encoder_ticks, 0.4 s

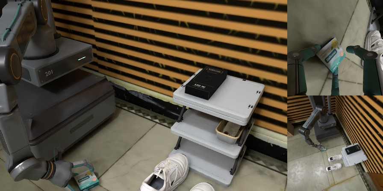R joints 48 93 85 49 54 -131, 424 -160 32, 27 65 -71, 94 -1 35, 78, tips 0 -51 146, 36 21 146, -42 25 147. Torso joints 16. Camera 967 -556 794, -48 70 -53, 83 56 0
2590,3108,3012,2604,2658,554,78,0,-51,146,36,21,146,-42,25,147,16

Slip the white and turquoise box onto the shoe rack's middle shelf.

2583,3093,3034,2619,2654,545,62,0,-48,146,35,20,146,-39,22,147,16
